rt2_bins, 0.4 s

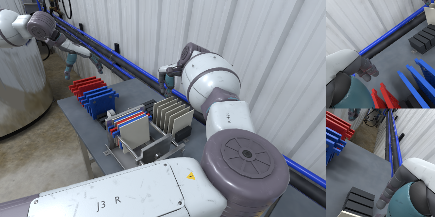R 831 59 178, 2 8 -100, 21 97 8, 3, tips 22 41 153, 24 75 155, 9 54 93. L 597 392 189, 1 -2 -100, -99 10 -1, 119, tips 21 20 148, 30 -136 150, 6 -137 151. Base. Camera 323 -443 605, 57 57 -59, 74 -66 9

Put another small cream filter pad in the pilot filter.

0 128 128 128 128 128 128 249 128 128 128 128 128 128 128 128 128 132 125 123 128 128 126 0 128 128 128 128 128 128 128 128 128 128 128 128
